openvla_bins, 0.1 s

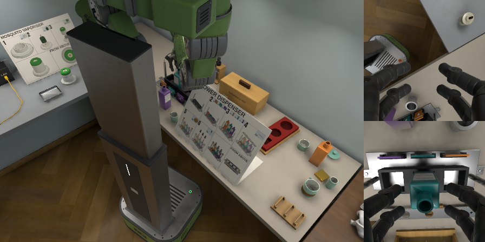R -12 -275 1442, 0 66 75, -65 -57 49, 62, tips 18 -39 146, 18 39 147, -18 39 146, -18 -39 146. L -435 -337 1367, 1 67 75, -12 -74 66, 39, tips 18 28 147, 18 -28 147, -18 -28 147, -18 27 147. Base. Camera 1039, -1 -66 -75

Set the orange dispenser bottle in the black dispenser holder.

130 122 119 129 127 127 133 128 128 128 128 128 128 128 128 128 128 128 128 128 128 128 128 128 128 81 128 128 128 128 128 128 128 128 128 128 128 128 128 128 128
